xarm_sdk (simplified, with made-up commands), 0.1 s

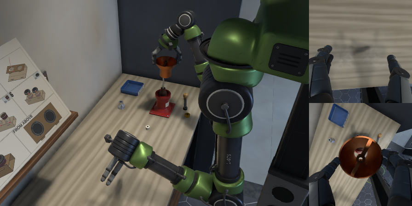R 530 -288 308, 17 -18 -97, -71 -71 1, 96, tips 0 -57 146, 12 56 147, -12 56 147. L 420 243 149, 38 3 -93, 9 -100 1, 126, tips 0 75 145, 12 -74 147, -12 -74 147. Base. Camera -71 783 976, 42 -68 -60, -85 -53 1
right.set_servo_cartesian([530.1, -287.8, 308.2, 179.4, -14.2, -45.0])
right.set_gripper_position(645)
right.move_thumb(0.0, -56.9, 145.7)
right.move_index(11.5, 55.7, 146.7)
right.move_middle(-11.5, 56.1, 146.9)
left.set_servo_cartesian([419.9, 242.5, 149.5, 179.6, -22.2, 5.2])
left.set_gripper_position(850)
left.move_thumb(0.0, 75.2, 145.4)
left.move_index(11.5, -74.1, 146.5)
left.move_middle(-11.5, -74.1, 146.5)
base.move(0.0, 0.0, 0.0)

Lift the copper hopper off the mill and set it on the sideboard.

right.set_servo_cartesian([488.0, -262.7, 283.5, 179.4, -14.2, -43.0])
right.set_gripper_position(546)
right.move_thumb(0.0, -38.4, 146.6)
right.move_index(11.5, 40.8, 147.7)
right.move_middle(-11.5, 41.3, 147.8)
left.set_servo_cartesian([419.6, 242.9, 149.5, 179.5, -22.3, 5.2])
base.move(0.1, -0.1, 0.0)
